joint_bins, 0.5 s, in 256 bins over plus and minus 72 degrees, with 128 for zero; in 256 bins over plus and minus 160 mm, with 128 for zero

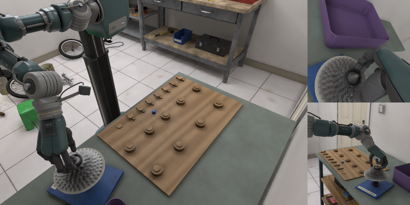R joints 50 102 -61 100 67 -54 60, 424 -588 152, 2 6 -100, 67 -74 -3, 44, tips 15 17 124, 24 77 125, 6 76 125, -10 40 66, -22 39 60. Torso joints 712. Base. Camera 815 -719 653, -42 61 -67, 84 55 -4

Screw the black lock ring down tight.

142 129 113 109 198 145 8 117 128 128 128 128 128 128 128 128 128 128 128 128 128 128 128 128 128 128 128
